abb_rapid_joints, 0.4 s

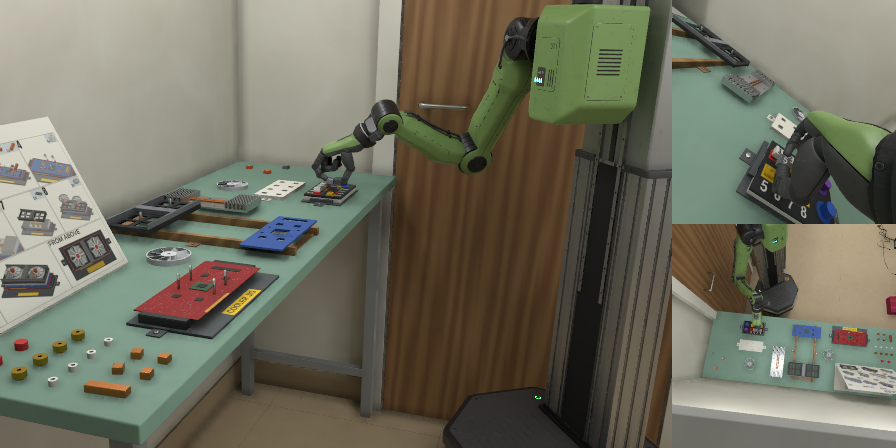R joints 3 28 117 -82 39, 500 -344 49, 14 -10 -99, 84 -51 17, 6, tips 18 32 107, 18 60 108, 7 45 63, -10 42 56. Torso joints 672. Base. Camera 981 1341 454, -27 -92 -28, -96 28 3
MoveAbsJ [3.3,28.5,116.8,-81.6,39.5], vmax, fine, tool0;
g_MoveTo 5.6;
Set_thumb [18.0,31.9,106.9];
Set_index [18.3,60.0,107.9];
Set_middle [6.7,44.9,62.9];
Set_ring [-10.1,42.4,56.3];
Set_torso [672.3];
Set_base [0.0,0.0,0.0];

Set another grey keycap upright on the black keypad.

MoveAbsJ [2.3,27.9,116.6,-80.4,39.7], vmax, fine, tool0;
g_MoveTo 0.0;
Set_thumb [18.1,38.1,104.1];
Set_index [19.4,53.5,104.8];
Set_ring [-10.0,42.4,56.2];
